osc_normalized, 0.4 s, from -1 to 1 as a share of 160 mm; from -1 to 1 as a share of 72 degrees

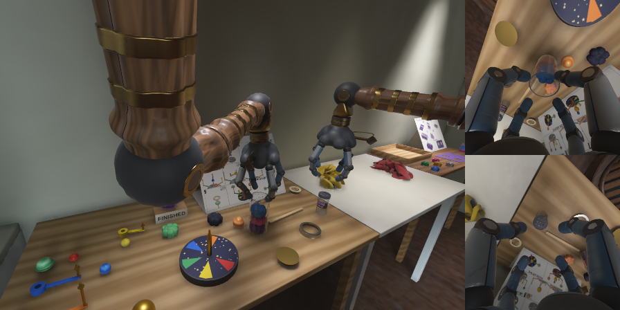R 556 -360 201, 8 -2 -100, 0 100 -2, 90, tips 0 -55 179, 55 0 179, 0 55 179, -55 0 178. L 541 -71 161, -1 -12 -99, -4 99 -12, 69, tips 0 45 179, 45 0 179, 0 -44 179, -44 1 179. Base. Camera -36 247 516, 89 -32 -33, -33 -94 4

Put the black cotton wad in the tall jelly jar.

[0.000, 0.000, 0.000, 0.000, 0.000, 0.000, 0.08, 0.000, 0.000, 0.000, 0.000, 0.000, 0.000, 0.000, 0.000, 0.000, 0.000, 0.000, 0.000, 0.033, 0.047, 0.133, 0.008, 0.001, 0.021, 0.26, 0.000, 0.006, 0.000, 0.000, 0.000, 0.000, -0.001, -0.010, -0.001, -0.004, -0.006, -0.001, 0.000, 0.000, 0.000]
